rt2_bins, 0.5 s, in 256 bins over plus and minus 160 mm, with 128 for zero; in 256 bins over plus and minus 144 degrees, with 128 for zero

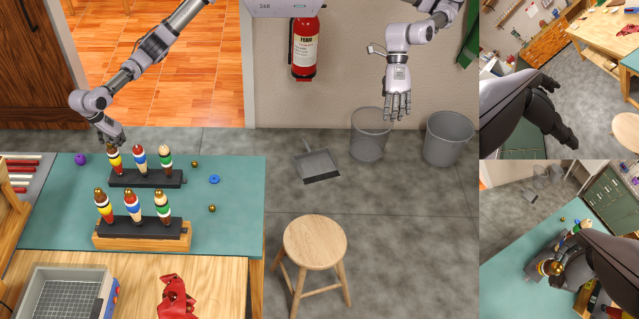R 404 -635 220, 7 -31 -95, -20 93 -32, 33, tips 15 23 124, 23 71 125, 5 71 125, -11 40 66, -27 38 60. L 418 341 433, 0 0 -100, -100 0 0, 96, tips 15 12 123, 26 -105 124, 5 -106 125, -16 -106 122, -40 -102 103. Base. Camera 1634 5 1482, -67 -9 -73, -8 100 -5

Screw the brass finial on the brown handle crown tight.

0 128 128 128 128 128 129 188 128 132 128 128 126 128 128 124 128 128 128 128 128 128 128 128 128 128 128 128 128 0 128 128 128 128 128 128 128 128 128 128 128 128 128 128 128 128 128 128
